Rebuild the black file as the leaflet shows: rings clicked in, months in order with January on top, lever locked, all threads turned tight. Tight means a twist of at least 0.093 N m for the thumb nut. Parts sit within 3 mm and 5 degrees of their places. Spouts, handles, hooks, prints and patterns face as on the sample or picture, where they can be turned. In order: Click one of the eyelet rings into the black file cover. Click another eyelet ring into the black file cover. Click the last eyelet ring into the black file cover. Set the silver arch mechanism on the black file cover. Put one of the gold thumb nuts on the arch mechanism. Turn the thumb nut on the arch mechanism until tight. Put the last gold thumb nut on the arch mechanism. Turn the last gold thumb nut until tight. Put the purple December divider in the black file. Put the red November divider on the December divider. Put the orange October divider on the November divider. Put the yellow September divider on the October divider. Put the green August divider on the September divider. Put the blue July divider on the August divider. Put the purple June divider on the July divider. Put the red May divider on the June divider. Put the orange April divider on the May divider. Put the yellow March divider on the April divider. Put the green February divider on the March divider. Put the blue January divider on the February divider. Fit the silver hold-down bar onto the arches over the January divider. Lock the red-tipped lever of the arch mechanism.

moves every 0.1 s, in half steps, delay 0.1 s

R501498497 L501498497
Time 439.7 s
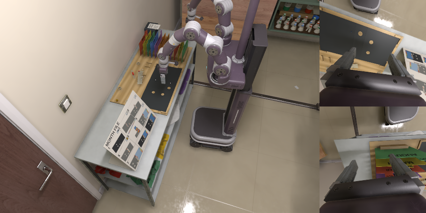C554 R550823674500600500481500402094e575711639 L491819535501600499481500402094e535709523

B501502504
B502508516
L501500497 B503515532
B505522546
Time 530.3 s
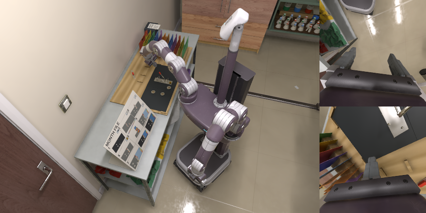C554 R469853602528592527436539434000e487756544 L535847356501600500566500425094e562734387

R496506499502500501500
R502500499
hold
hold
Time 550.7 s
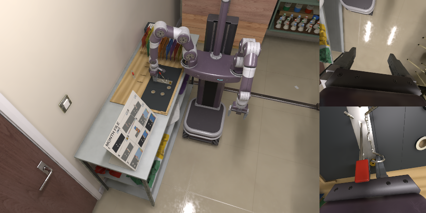C554 R471868577501600499468500405020e488743578 L614847465501600501596500471094e622735507

R473500509
R478498496
R499498487
R525498484
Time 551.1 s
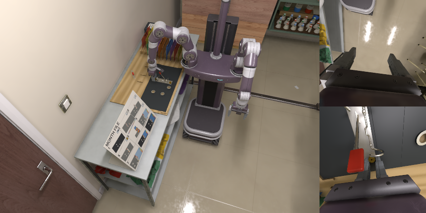C554 R467868578501600499468500405020e487744578 L615847465501600501596500471094e622735507

R534498491500500500500
R522498502
R503498513
R478498519
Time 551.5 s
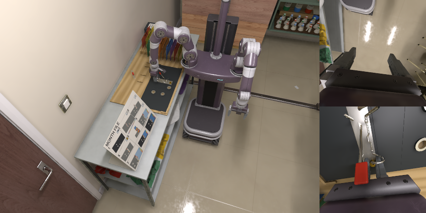C554 R472868576501600500468500405020e488743577 L615847465501600501596500471094e622735507

R470498510
R480498497
R500498485
R526498482
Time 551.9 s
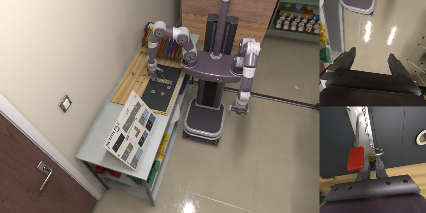C554 R467868578501600499468500405020e487744578 L614847465501600501596500471094e622735507

R534498491
R524498503
R503500513
R478500519
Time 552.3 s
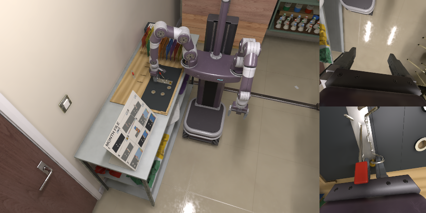C554 R472868576501600500468500405020e489743577 L615847465501600501596500471094e622735507

R470500512
R480498497
R500498485
R526498482
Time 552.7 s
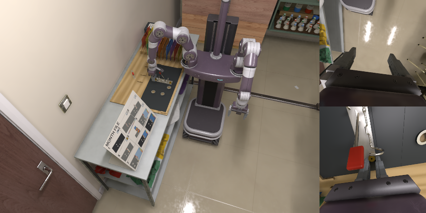C554 R467868578501600499468500405020e487744578 L614847465501600501596500471094e622735507

R532498490
R524498503
R503498513
R478498519
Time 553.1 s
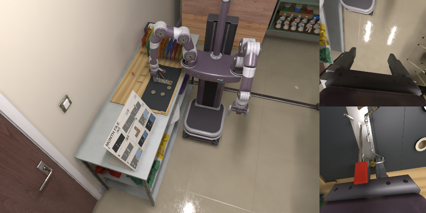C554 R472868576501600500468500405020e488743577 L615847465501600501596500471094e622735507

R470498510
R480498497
R500498485
R526498482
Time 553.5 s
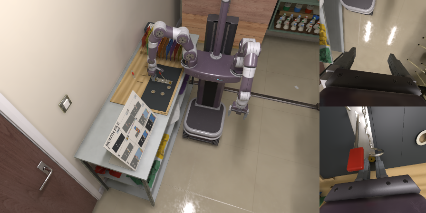C554 R467868578501600499468500405020e487744578 L614847465501600501596500471094e622735507

R532498490
R524498505
R504500516
R478500519
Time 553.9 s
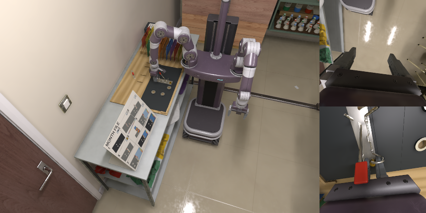C554 R472868576501600500468500405020e489743577 L615847465501600501596500471094e622735507

R470498510
R480498497
R500498485
R526498482
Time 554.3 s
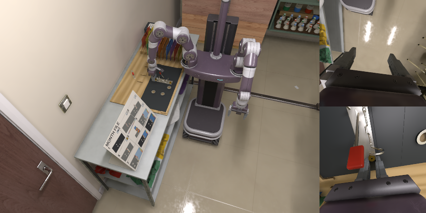C554 R467868578501600499468500405020e487744578 L614847465501600501596500471094e622735507

R534498491
R524498503
R503498513
R478500519
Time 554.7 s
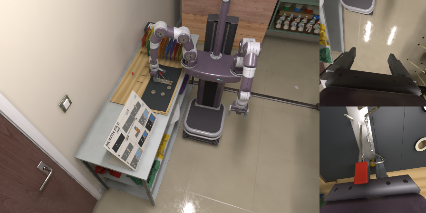C554 R471868576501600500468500405020e489743577 L615847465501600501596500471094e622735507

R470500512
R480498497
R500498485
R526498482
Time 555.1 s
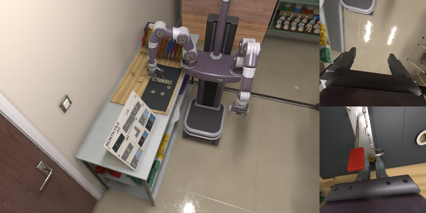C554 R467868578501600499468500405020e487744578 L614847465501600501596500471094e622735507

R532498490
R522498502
R502498515
R478498519
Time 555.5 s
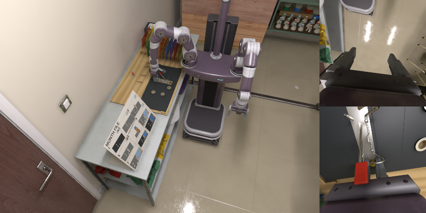C554 R471868576501600500468500405020e489743577 L615847465501600501596500471094e622735507

R470498510
R480498497
R502498486
R526498482
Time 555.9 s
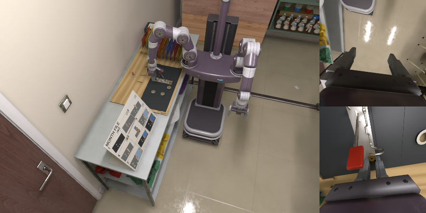C554 R467868578501600499468500405020e487744578 L614847465501600501596500471094e622735507

R531498486
R519498491
R508498494
hold
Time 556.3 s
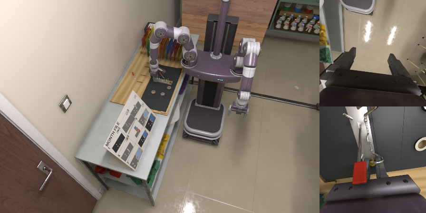C554 R471868576501600500468500405020e488743576 L615847465501600501596500471094e622735507

hold
R503498505
R503498513
R489498518
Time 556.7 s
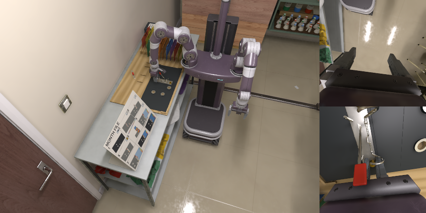C554 R472868576501600500468500405020e489743576 L615847465501600501596500471094e622735507

R473498515
R472498503
R489498489
R514498481
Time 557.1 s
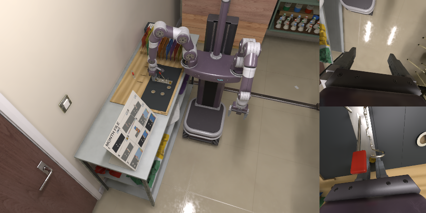C554 R468868578501600499468500405020e487744578 L615847465501600501596500471094e622735507

R533498486
R531498494
R516498509
R489498518
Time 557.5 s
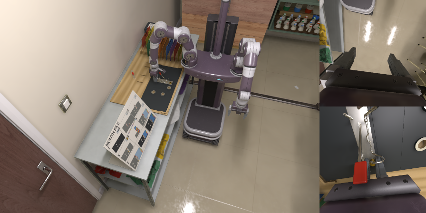C554 R472868576501600500468500405020e489743576 L615847465501600501596500471094e622735507

R470498517
R472498503
R491498489
R515498483
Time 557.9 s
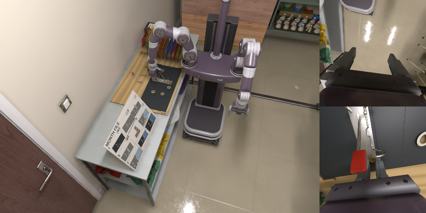C554 R467868578501600499468500405020e487744578 L615847465501600501596500471094e622735507

R531498486
R528498495
R514498508
R489498516
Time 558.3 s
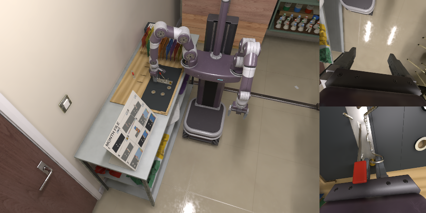C554 R471868576501600500468500405020e489743576 L614847465501600501596500471094e622735507

R472498517
R472498505
R484500489
R513500485
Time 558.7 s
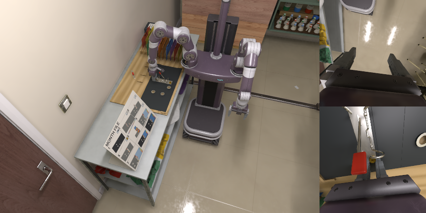C554 R468868578501600499468500405020e487744578 L615847465500600501596500471094e622735507

R531498486
R533500495
R521500506
R491498516
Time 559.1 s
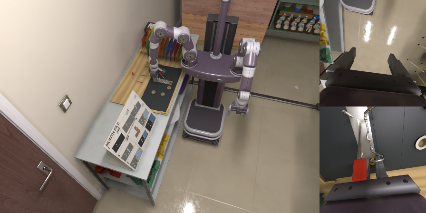C554 R470868576500600500468500405020e489743577 L614847465501600501596500471094e622735507

R472498517
R472498505
R486498492
R513498483
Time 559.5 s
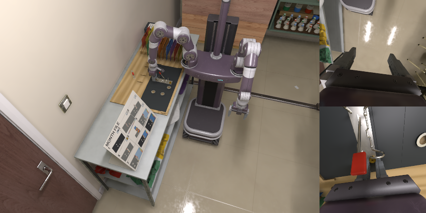C554 R468868578501600500468500405020e487744578 L615848465500600501596500471094e622735507

R531498486
R531498494
R519498507
R489498518
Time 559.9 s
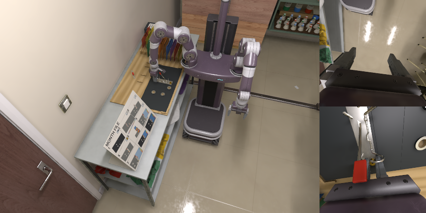C554 R472868576501600500468500405020e489743576 L614847465501600501596500471094e622735507

R470498517
R469498506
R488500490
R515500483
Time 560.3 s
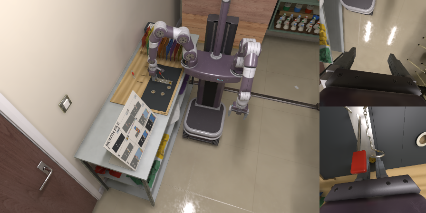C554 R468868578501600499468500405020e487744578 L615847465500600501596500471094e622735507

R531498484500498500500
R528498487500490500500
R516498494500480500500
R504500501500472500500
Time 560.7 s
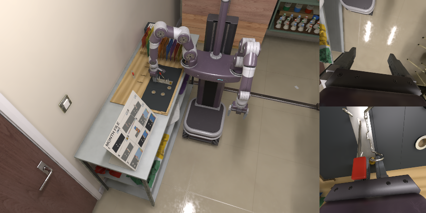C554 R470868576500600500471500404020e489743576 L614847465501600501596500471094e622735507

R499500504498466499500
R498498506498468499500
R498498506500476500500
R499498504500486500500
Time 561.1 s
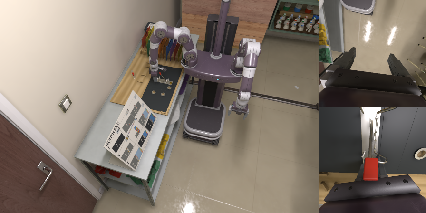C554 R471868576501600500493500400020e488743577 L615847465501600501596500471094e622735507

hold
hold
R502498501500500500480
hold
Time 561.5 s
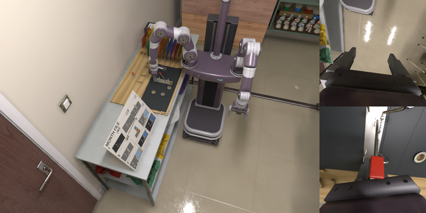C554 R470868576501600500499500400020e488743577 L615847465501600501596500471094e622735507

hold
hold
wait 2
R502498501500510500500
R502498501500520500500
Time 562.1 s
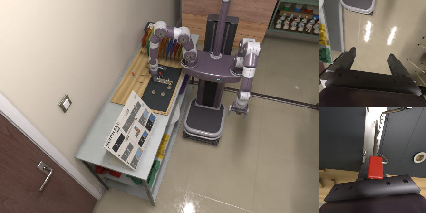C554 R470868576501600500499500400016e488743577 L615847465501600501596500471094e622735507

R502498501500530500500
R502498501500536500500
R502498501500538500500
R502498501500538500500
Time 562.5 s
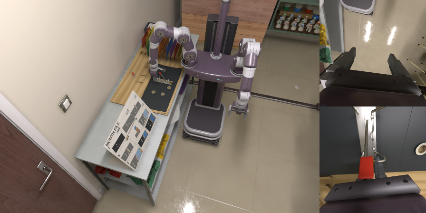C554 R470868576501600500477500403016e488743577 L615847465501600501596500471094e622735507

R502498501500538500500
R502498501500540500500
R502498501500540500500
R502498501500538500500
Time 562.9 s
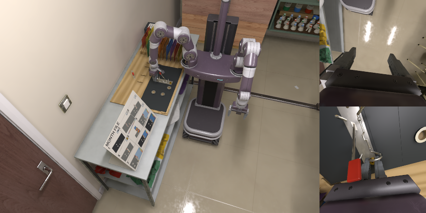C554 R470868576501600500452500412016e488743577 L615847465501600501596500471094e622735507

R502498501498534499500
R502498501498528499500
R502498501500518500500
hold
